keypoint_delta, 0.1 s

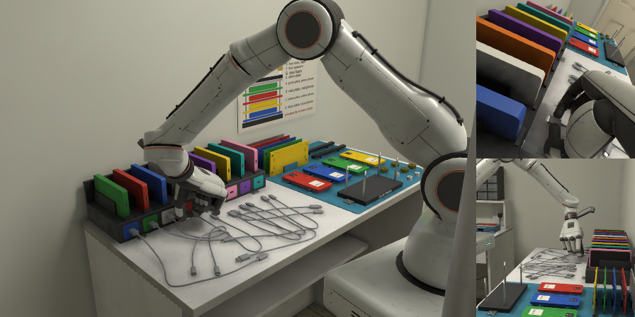R -126 554 1080, -18 97 16, 77 4 64, 2, tips 25 50 154, 26 82 156, 9 64 88, -14 61 79, -31 59 72. Base. Camera 572, -1 34 94, 100 2 0

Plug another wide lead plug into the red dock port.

R499500501503500503496500498t501504499i501495498m500500500r500500500l501500500 B500500500
